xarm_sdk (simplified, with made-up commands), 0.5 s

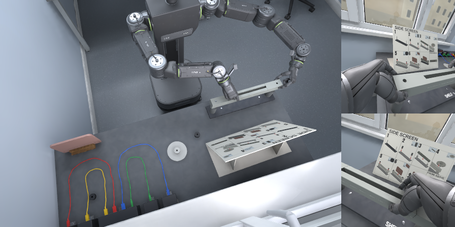R 583 194 139, 1 43 -90, 100 1 1, 22, tips 13 16 104, 13 63 106, 5 38 53, -8 36 47, -18 35 43. L 584 440 134, 1 -78 -62, -100 0 -1, 22, tips 12 -14 104, 12 -60 105, 5 -37 53, -8 -36 47, -18 -35 43. Base. Camera 983 -224 1135, -38 5 -92, 28 96 -6
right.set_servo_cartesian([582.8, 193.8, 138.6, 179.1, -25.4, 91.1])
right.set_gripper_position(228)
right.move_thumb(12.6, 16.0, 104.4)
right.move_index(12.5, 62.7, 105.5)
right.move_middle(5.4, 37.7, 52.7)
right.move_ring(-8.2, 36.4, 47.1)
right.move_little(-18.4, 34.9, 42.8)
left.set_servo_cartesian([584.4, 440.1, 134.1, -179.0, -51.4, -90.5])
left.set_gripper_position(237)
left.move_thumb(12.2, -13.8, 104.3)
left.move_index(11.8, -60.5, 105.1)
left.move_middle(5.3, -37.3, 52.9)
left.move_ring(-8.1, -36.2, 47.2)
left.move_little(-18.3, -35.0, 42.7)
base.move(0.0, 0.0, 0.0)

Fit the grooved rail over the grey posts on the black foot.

right.set_servo_cartesian([582.9, 194.0, 110.0, 179.1, -25.4, 91.3])
right.set_gripper_position(71)
right.move_thumb(14.4, 37.9, 98.8)
right.move_index(15.5, 40.6, 99.4)
right.move_middle(5.4, 37.7, 52.6)
right.move_ring(-8.3, 36.6, 47.0)
right.move_little(-18.1, 34.9, 42.8)
left.set_servo_cartesian([584.6, 439.2, 104.7, -178.9, -51.4, -90.4])
left.set_gripper_position(77)
left.move_thumb(15.7, -36.7, 99.3)
left.move_index(15.0, -40.5, 99.3)
left.move_middle(5.3, -36.8, 53.6)
left.move_ring(-8.2, -36.3, 47.2)
left.move_little(-17.9, -34.6, 43.2)
base.move(0.0, 0.1, 0.0)
